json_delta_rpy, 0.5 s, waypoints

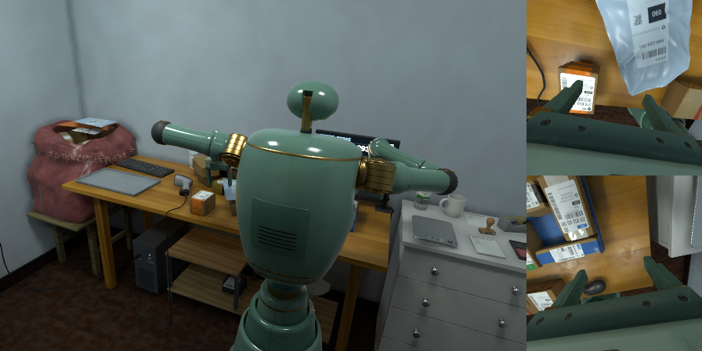R 454 -224 199, 1 1 -100, 1 -100 -1, 95. L 352 454 151, 4 -9 -99, -4 -100 9, 101. Base. Camera -972 -243 786, 87 32 -37, 36 -93 6

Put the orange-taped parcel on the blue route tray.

{"right": {"position": {"x": -58.9, "y": -43.3, "z": 28.9}, "rotation": {"roll": 0.0, "pitch": 0.8, "yaw": 0.0}}, "left": {"position": {"x": -45.9, "y": 68.8, "z": -15.1}, "rotation": {"roll": 5.5, "pitch": 2.6, "yaw": 2.7}, "grip": 0.93}, "base": {"forward": 0.1, "left": -0.6, "turn_left": 0.0}}
